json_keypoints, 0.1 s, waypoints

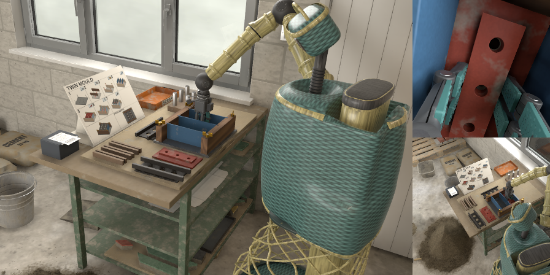R 671 -180 798, 0 0 -100, 20 -98 0, 45. Base. Camera -481 1338 1654, 54 -72 -43, -79 -61 5
{"arm": {"points": [670.8, -179.7, 917.7, 664.2, -147.6, 797.7, 677.2, -211.7, 797.7]}, "base": [0.0, 0.0, 0.000]}

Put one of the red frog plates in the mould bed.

{"arm": {"points": [670.8, -180.3, 916.5, 663.6, -144.8, 796.6, 678.0, -215.1, 796.4]}, "base": [0.1, 0.0, 0.000]}
